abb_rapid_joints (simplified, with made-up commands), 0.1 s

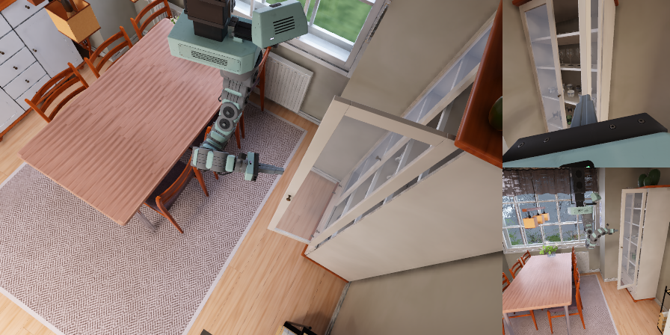R joints 96 10 6 31 112 -32 -40, 395 -330 642, 97 20 -11, 22 -95 20, 0. Torso joints 448. Base. Camera 348 -871 1763, -6 42 -91, 96 29 7
MoveAbsJ [95.6,9.8,5.8,31.0,112.0,-32.3,-39.9], v10, fine, tool0;
g_MoveTo 0.0;
Set_torso [448.3];
Set_base [0.0,0.0,0.0];

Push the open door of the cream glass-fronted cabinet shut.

MoveAbsJ [91.9,9.3,8.6,30.1,107.8,-31.6,-42.8], v400, fine, tool0;
Set_base [-0.1,-0.1,0.0];
